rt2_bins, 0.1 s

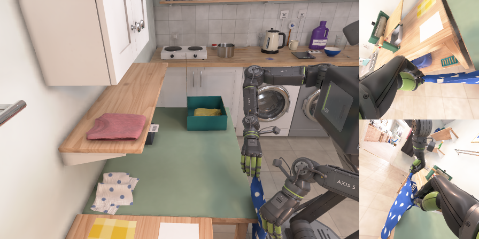R 402 139 954, 1 50 -86, 18 85 50, 0, tips 15 40 124, 21 51 126, 4 48 125, -13 46 122, -28 49 109. L 403 371 941, -11 14 -99, -92 -39 5, 0, tips 16 -43 124, 22 -53 127, 5 -43 124, -12 -47 122, -28 -49 110. Base. Camera 648 851 1625, 6 -86 -51, -100 -5 -3

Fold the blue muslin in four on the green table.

0 133 128 128 128 128 128 255 128 128 128 128 128 128 128 128 128 128 128 128 128 128 128 133 128 127 128 127 126 255 128 128 128 128 128 128 128 128 128 128 128 128 128 128 128 128 128 128
